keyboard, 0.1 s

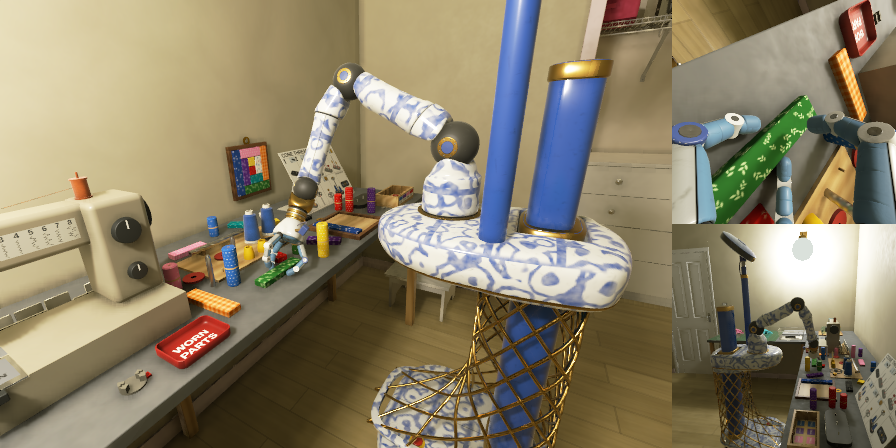R -183 414 799, -34 76 -55, -94 -32 12, 57, tips 0 -37 138, 32 18 137, -32 18 137. Base. Camera 437, -1 34 94, 100 4 0

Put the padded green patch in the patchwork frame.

> x2 thumb 0 3 -2 index -3 -1 -3 middle 3 -2 -3
